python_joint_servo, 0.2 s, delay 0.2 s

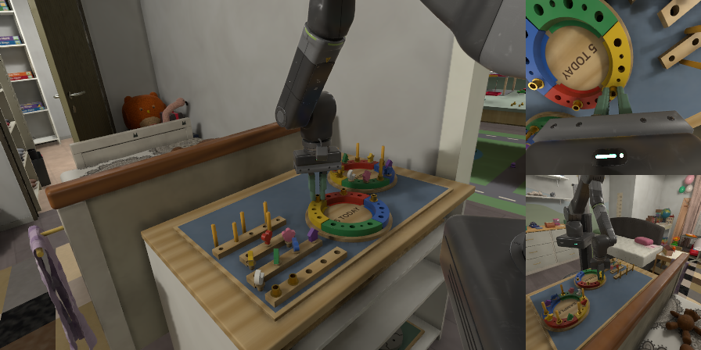R joints -48 66 79 0 35 26, 467 357 56, 0 0 -100, -37 93 0, 14. Torso joints 421. Base. Camera -276 232 439, 87 32 -39, 31 -95 -9
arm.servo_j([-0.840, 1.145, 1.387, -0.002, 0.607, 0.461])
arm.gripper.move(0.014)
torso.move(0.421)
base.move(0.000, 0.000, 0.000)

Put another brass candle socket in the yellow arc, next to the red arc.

arm.servo_j([-0.839, 1.166, 1.382, -0.001, 0.591, 0.460])
arm.gripper.move(0.000)
